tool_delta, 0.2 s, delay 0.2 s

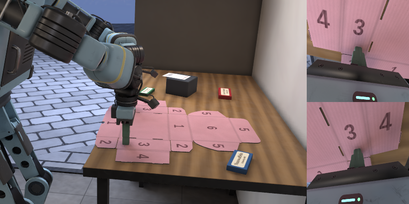R -63 466 1000, 1 100 0, -4 0 -100, 0. L -61 466 1321, 2 100 0, -3 0 -100, 0. Base. Camera 480, 2 32 95, 100 -5 0

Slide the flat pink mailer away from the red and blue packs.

R519464472499498482533 L510467471499498499500 B500500500
